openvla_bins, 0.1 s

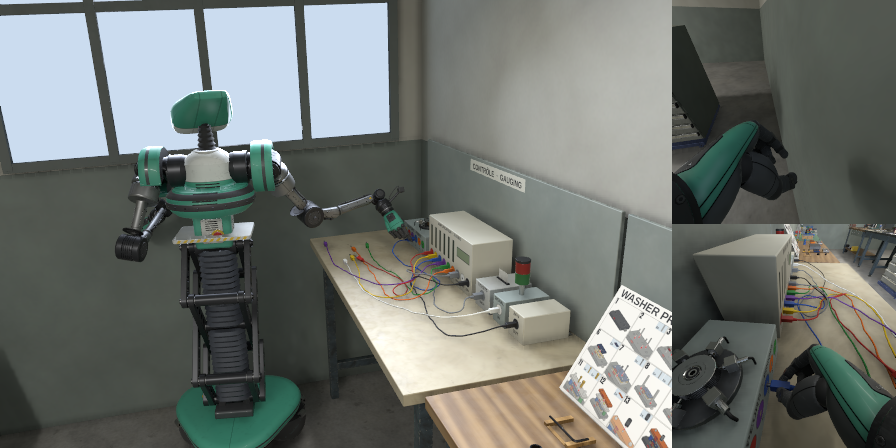R 315 57 2413, 60 72 35, 5 40 -92, 0, tips 14 42 121, 15 63 126, 7 45 63, -10 43 56, -22 42 51. L -839 57 2457, -14 61 78, 94 -16 29, 13, tips 15 -27 125, 15 -66 125, 6 -43 74, -10 -40 66, -22 -39 60. Base. Camera 850, -5 -95 -30

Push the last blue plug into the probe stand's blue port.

128 128 128 128 128 128 1 128 127 129 129 128 127 128 128 128 128 128 128 128 128 128 128 128 128 128 128 128 34 128 128 128 128 128 128 128 128 128 128 128 128 128 128 128 128 128 128
